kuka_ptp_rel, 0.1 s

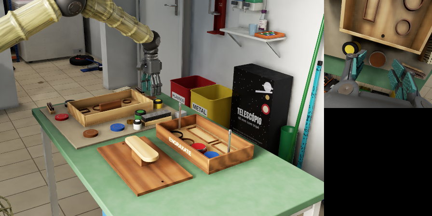R joints 120 2 30 67 -31 -61 23, 919 -19 64, -1 -1 -100, -15 99 -1, 70. Torso joints 526. Camera 291 -1533 633, 38 85 -37, 91 -41 0

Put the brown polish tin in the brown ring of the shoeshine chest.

PTP_REL {A1 -0.36, A2 -0.07, A3 -0.20, A4 0.10, A5 -0.05, A6 0.52, A7 0.04}
